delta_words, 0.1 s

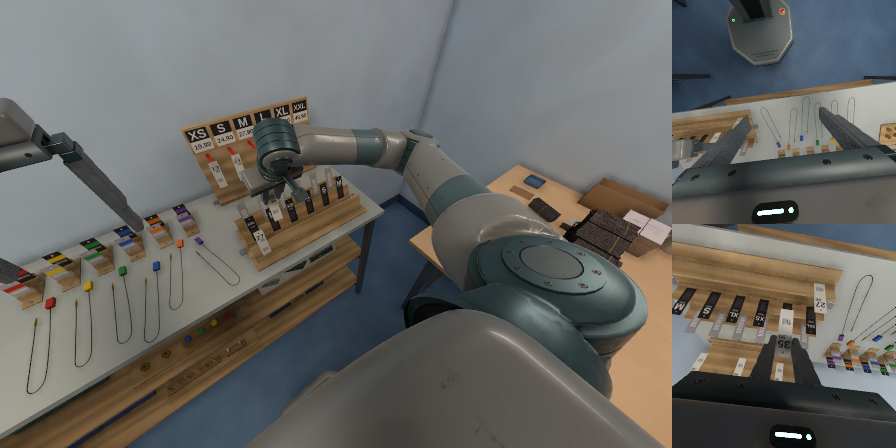R -184 429 476, -30 86 42, -81 0 -59, 28. L -354 248 179, 0 100 0, -80 0 -60, 128. Base. Camera 620, 0 75 66, 100 0 0

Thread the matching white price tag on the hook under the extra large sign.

R right 14 up 29 away 50 tipaway 2 tipleft 2 close 3 L right 0 B500500500
